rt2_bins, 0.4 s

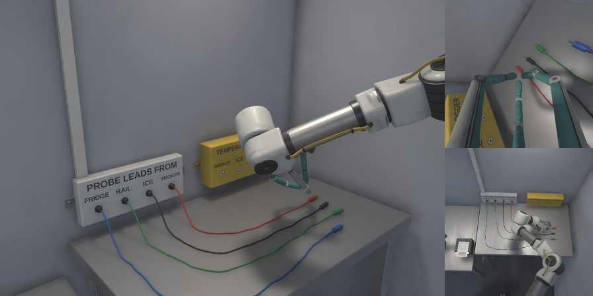R 645 -561 969, -1 -74 -68, 1 68 -74, 12, tips 0 -12 199, 11 7 200, -11 7 200. Base. Camera 170 302 1395, 63 -71 -32, -75 -66 0

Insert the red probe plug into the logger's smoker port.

0 128 120 107 128 128 128 237 128 128 128 128 128 128 128 128 128 128 128 128
